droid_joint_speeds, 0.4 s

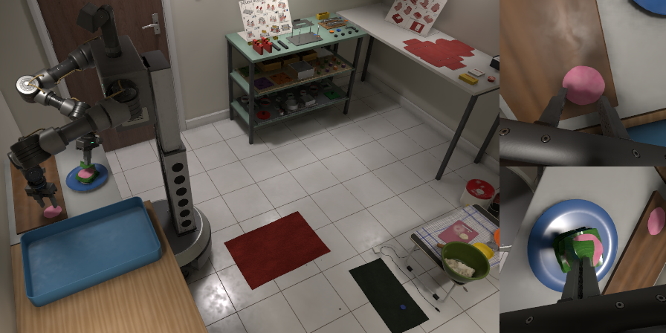R joints 81 -13 -126 129 -71 -52 97, 294 11 88, 29 29 -91, 65 64 41, 3. L joints 89 22 -125 97 -54 -5 46, 492 200 61, 0 0 -100, -88 47 0, 47. Torso joints 846. Base. Camera 184 1646 1376, -31 -67 -67, -91 42 1

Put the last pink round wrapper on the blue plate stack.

[-0.10, 0.12, 0.13, -0.46, 0.29, 0.42, -0.70, 0.96, -0.17, 0.02, 0.10, -0.11, -0.03, -0.09, -0.11, 0.57, -0.001, 0.000, 0.000, 0.000]
